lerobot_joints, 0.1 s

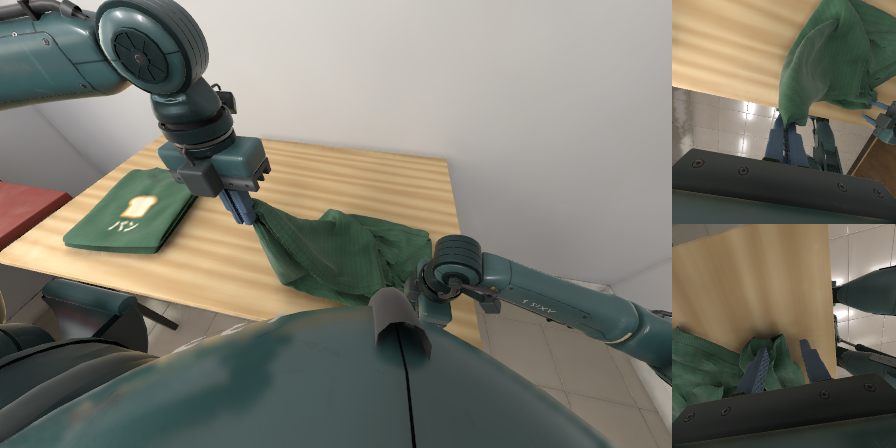R joints 48 40 -76 126 -123 96 -11, 308 -120 33, 0 1 -100, -100 -1 0, 44. L joints 114 61 -93 134 112 -93 74, 304 203 271, -1 -4 -100, 1 -100 4, 4. Torso joints 404. Base. Head 12 50. Camera 105 16 528, 63 13 -77, 21 -98 0
{"right_j1.pos": 48.5, "right_j2.pos": 40.1, "right_j3.pos": -75.8, "right_j4.pos": 126.1, "right_j5.pos": -123.0, "right_j6.pos": 96.1, "right_j7.pos": -10.6, "right_grip.pos": 40, "left_j1.pos": 113.8, "left_j2.pos": 61.4, "left_j3.pos": -92.9, "left_j4.pos": 134.2, "left_j5.pos": 111.8, "left_j6.pos": -93.0, "left_j7.pos": 74.2, "left_grip.pos": 4, "t1.pos": 404.4, "forward.pos": 0.0, "left.pos": 0.0, "turn_left.pos": 0.0, "pan.pos": 12.0, "tilt.pos": 50.0}

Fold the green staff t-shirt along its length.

{"right_j1.pos": 47.8, "right_j2.pos": 39.9, "right_j3.pos": -76.4, "right_j4.pos": 125.4, "right_j5.pos": -124.1, "right_j6.pos": 95.2, "right_j7.pos": -10.9, "right_grip.pos": 40, "left_j1.pos": 113.9, "left_j2.pos": 61.4, "left_j3.pos": -92.8, "left_j4.pos": 134.2, "left_j5.pos": 111.8, "left_j6.pos": -93.0, "left_j7.pos": 74.2, "left_grip.pos": 5, "t1.pos": 404.4, "forward.pos": 0.0, "left.pos": 0.1, "turn_left.pos": 0.0, "pan.pos": 11.9, "tilt.pos": 49.8}
